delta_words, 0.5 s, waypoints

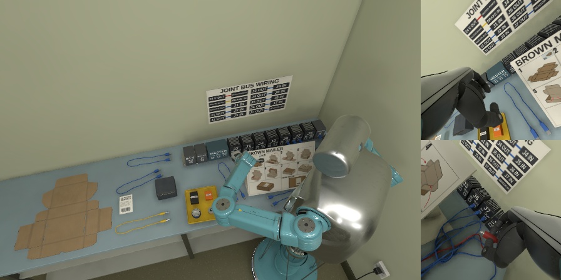R 651 1319 996, -8 100 0, -48 -4 88, 1, tips 18 35 106, 18 57 107, 6 45 63. L 89 1199 789, 1 100 0, 40 0 -92, 16, tips 17 -25 106, 17 -69 108, 6 -44 75. Base. Camera 1492, -4 78 63, 100 5 0

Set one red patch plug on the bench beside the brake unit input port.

R right 1 up 3 away 4 cw 1 close 1t501504498i501495498m500499500 L right 0 open 1t500500500i500500500m499500500 B500500500
